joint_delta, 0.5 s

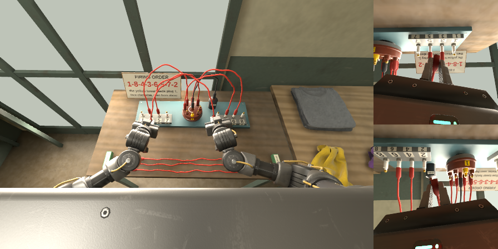R joints 21 23 -74 103 55 -58 9, 530 -138 159, 82 2 -58, -15 97 -17, 16. L joints 9 23 -52 104 37 -55 7, 524 184 135, 77 0 -63, 16 97 19, 16. Torso joints 919. Base. Head 0 60. Camera 116 0 818, 50 0 -87, 0 -100 0

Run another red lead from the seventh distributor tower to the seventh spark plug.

R532422532336386659691484 L537423525368401661644484 B500500500
